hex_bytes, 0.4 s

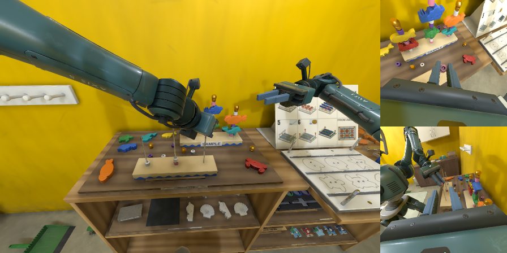R 245 138 405, -97 16 -19, -19 -1 98, 27. L 52 221 342, 44 68 58, 80 -1 -60, 16. Base. Camera 410, 0 52 86, 100 0 0

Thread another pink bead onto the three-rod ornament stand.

800800800800800800C036657F398B8208157F8E11800800800
